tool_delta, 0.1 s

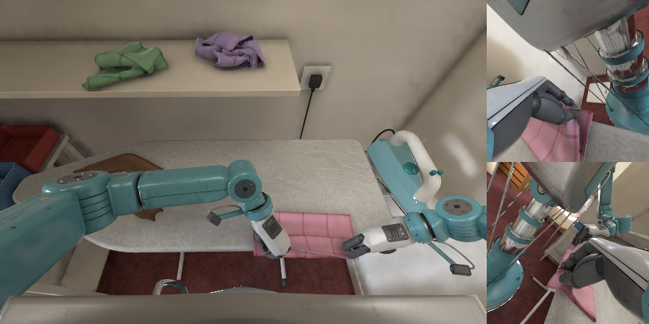R 269 565 132, -29 96 -2, -95 -30 -7, 0, tips 14 40 124, 24 48 125, 7 52 126. L 64 565 137, 0 100 0, -72 0 69, 0, tips 19 -40 125, 24 -53 126, 4 -44 123. Base. Head 0 54. Camera 1463, 0 81 58, 100 0 0

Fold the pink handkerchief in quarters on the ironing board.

R500499501500500500515t502490500i497517502m498512500 L501501501499499500516t496511499i498488499m500480502 B500500500
